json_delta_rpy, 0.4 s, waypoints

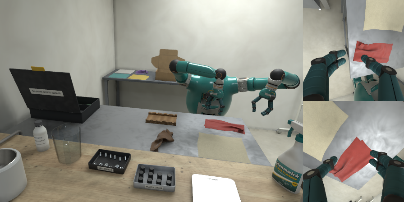R 485 -26 131, 0 0 -100, -79 -61 0, 79, tips 0 -49 146, 12 48 147, -12 47 147. L 506 234 159, 5 -23 -97, -6 -97 22, 37, tips 0 28 146, 12 -27 147, -12 -27 147. Base. Camera 1698 -242 621, -92 -15 -36, -17 98 3

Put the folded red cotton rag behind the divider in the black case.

{"right": {"position": {"x": -11.9, "y": 26.9, "z": -6.7}, "rotation": {"roll": 0.1, "pitch": 0.3, "yaw": 12.7}, "thumb": {"thumb_x": 0.0, "thumb_y": 0.0, "thumb_z": -0.1}, "index": {"index_x": 0.0, "index_y": 0.4, "index_z": 0.0}, "middle": {"middle_x": 0.0, "middle_y": 0.2, "middle_z": 0.0}}, "left": {"position": {"x": -10.3, "y": 18.5, "z": 10.6}, "rotation": {"roll": 3.5, "pitch": 6.3, "yaw": 25.8}, "thumb": {"thumb_x": 0.0, "thumb_y": 0.1, "thumb_z": 0.0}, "index": {"index_x": 0.0, "index_y": -0.4, "index_z": 0.2}, "middle": {"middle_x": 0.0, "middle_y": 0.0, "middle_z": 0.3}}, "base": {"forward": 0.0, "left": -0.2, "turn_left": 0.0}}
